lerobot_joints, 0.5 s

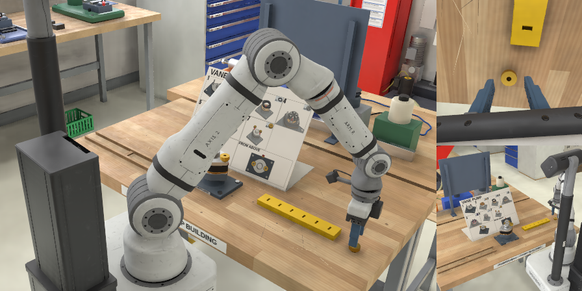R joints 31 31 109 0 40 -138, 493 -265 896, 0 0 -100, 96 28 0, 46. Torso joints 481. Base. Camera -474 -720 1675, 63 62 -47, 72 -70 3
{"j1.pos": 31.4, "j2.pos": 30.7, "j3.pos": 108.7, "j4.pos": -0.1, "j5.pos": 40.2, "j6.pos": -137.5, "grip.pos": 42, "t1.pos": 481.3, "forward.pos": 0.0, "left.pos": 0.0, "turn_left.pos": 0.0}

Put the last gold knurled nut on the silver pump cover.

{"j1.pos": 31.4, "j2.pos": 31.4, "j3.pos": 108.7, "j4.pos": -0.2, "j5.pos": 39.4, "j6.pos": -137.5, "grip.pos": 42, "t1.pos": 481.3, "forward.pos": 0.2, "left.pos": 0.0, "turn_left.pos": 0.0}
